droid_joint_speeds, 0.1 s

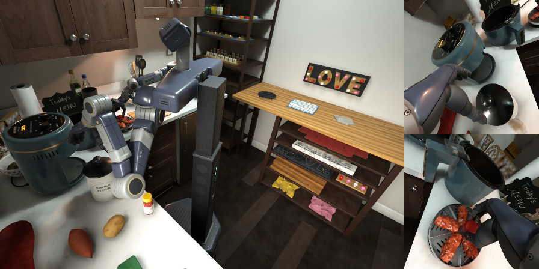R joints 40 86 -103 85 89 -39 -1, 554 -99 99, 0 0 -100, 68 73 0, 23, tips 12 28 124, 24 65 125, 5 67 125, -10 43 56, -22 42 51. L joints 100 61 -32 130 88 -116 11, 270 372 282, 0 0 -100, -100 0 0, 96, tips 15 12 123, 21 -106 124, 4 -106 125, -13 -107 122, -28 -104 102. Torso joints 679. Base. Camera -386 853 818, 28 -78 -56, -93 -37 5

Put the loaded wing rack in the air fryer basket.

[-0.09, 0.25, -0.20, 0.10, -0.19, 0.11, 0.62, 0.92, 0.017, 0.001, 0.000, 0.000, 0.000, 0.000, 0.000, 0.000, 0.000, 0.000, 0.000, 0.000, 0.000, 0.000, 0.000, -0.03, 0.07, 0.03, -0.03, 0.05, -0.01, 0.05, 0.00, 0.000, 0.000, 0.000, 0.000, 0.000, 0.000, 0.000, 0.000, 0.000, 0.000, 0.000, 0.000, 0.000, 0.000, 0.000, -0.016, 0.000, 0.000, 0.00]
